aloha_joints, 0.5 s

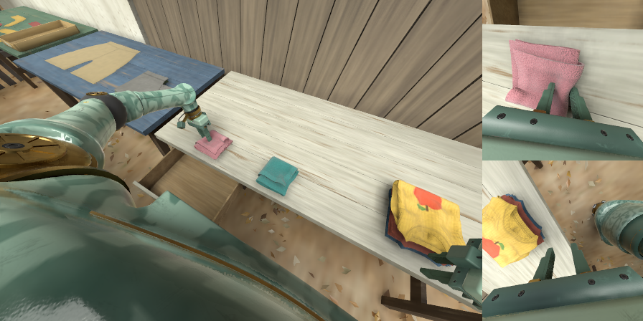R joints 108 78 -121 134 95 -82 7, 355 -327 942, 14 1 -99, -95 26 -13, 32. L joints 57 57 -70 59 122 -82 10, 476 452 800, -1 -31 -95, 11 94 -31, 31. Torso joints 350. Base. Head 32 56. Camera 121 38 1374, 48 30 -83, 53 -85 0
[0.990, 0.996, -1.226, 1.025, 2.132, -1.424, 0.168, 0.28, 1.886, 1.364, -2.115, 2.330, 1.651, -1.436, 0.131, 0.29, 0.350, 0.000, 0.000, 0.000, 0.557, 0.977]

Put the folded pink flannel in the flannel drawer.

[0.982, 0.998, -1.219, 1.039, 2.146, -1.418, 0.167, 0.19, 1.887, 1.364, -2.115, 2.330, 1.652, -1.436, 0.131, 0.29, 0.350, 0.000, 0.000, 0.000, 0.556, 0.977]
